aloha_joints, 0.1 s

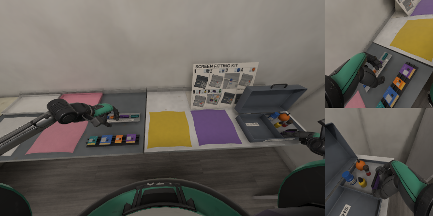R joints -14 29 45 79 27 -37 64, 336 -726 63, 67 1 -74, -1 -100 -3, 35, tips 13 12 124, 15 78 125, 6 45 63, -10 43 56, -22 42 51. L joints 3 68 -19 129 50 -56 21, 396 225 152, -1 -1 -100, -90 43 0, 27, tips 16 -26 125, 24 -67 125, 7 -68 126, -10 -41 66, -21 -40 59. Torso joints 351. Base. Camera 93 -4 604, 64 -3 -77, -5 -100 0
[0.050, 1.184, -0.328, 2.250, 0.875, -0.972, 0.365, 0.28, 0.016, -0.026, 0.125, 0.024, -0.067, 0.125, 0.007, -0.068, 0.126, -0.010, -0.041, 0.066, -0.021, -0.040, 0.059, -0.246, 0.515, 0.788, 1.378, 0.471, -0.637, 1.118, 0.36, 0.013, 0.012, 0.124, 0.015, 0.078, 0.125, 0.006, 0.045, 0.063, -0.010, 0.043, 0.056, -0.022, 0.042, 0.051, 0.351, 0.000, 0.000, 0.000]

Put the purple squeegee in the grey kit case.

[0.050, 1.185, -0.328, 2.250, 0.875, -0.972, 0.365, 0.28, 0.016, -0.026, 0.125, 0.024, -0.067, 0.125, 0.007, -0.068, 0.126, -0.010, -0.041, 0.067, -0.021, -0.040, 0.059, -0.242, 0.513, 0.783, 1.365, 0.471, -0.625, 1.114, 0.21, 0.013, 0.021, 0.123, 0.016, 0.069, 0.124, 0.006, 0.045, 0.062, -0.010, 0.043, 0.056, -0.021, 0.042, 0.051, 0.351, 0.000, 0.000, 0.000]
